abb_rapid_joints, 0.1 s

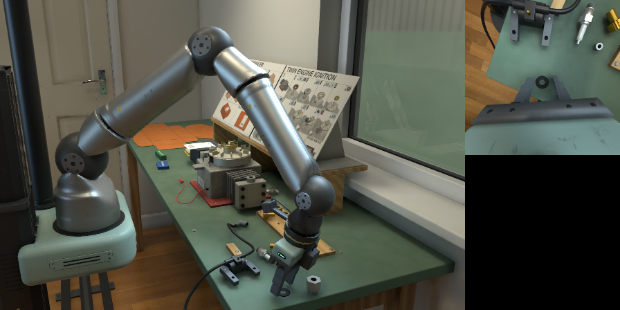R joints 23 47 -25 100 28 56 -4, 409 -299 22, -14 24 -96, 86 51 0, 42. Torso joints 486. Base. Camera 42 -991 539, 33 90 -29, 94 -35 0
MoveAbsJ [22.6,46.9,-25.5,100.1,28.0,55.9,-4.1], vmax, fine, tool0;
g_MoveTo 42.4;
Set_torso [486.3];
Set_base [0.0,0.0,0.0];

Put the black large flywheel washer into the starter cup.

MoveAbsJ [22.8,47.4,-25.2,100.4,28.3,55.0,-4.4], vmax, fine, tool0;
Set_base [0.0,0.2,0.0];
